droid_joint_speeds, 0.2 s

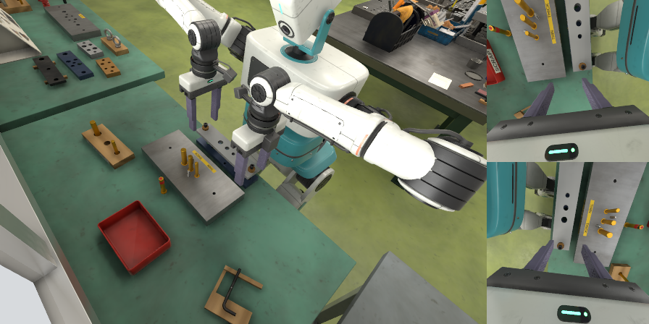R joints 127 37 -99 128 -59 83 -7, 296 -111 115, 1 1 -100, 100 8 1, 72. L joints 128 39 -101 126 -59 85 -2, 308 126 122, 1 1 -100, -100 -8 -1, 72. Torso joints 222. Base. Camera 631 392 647, -48 -44 -76, -77 63 12

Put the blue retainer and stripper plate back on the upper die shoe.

[0.06, 0.24, 0.04, 0.30, 0.05, 0.02, 0.08, 0.44, 0.05, -0.38, 0.17, 0.26, 0.13, -0.26, 0.58, 0.44, 0.001, 0.000, 0.000, 0.00]
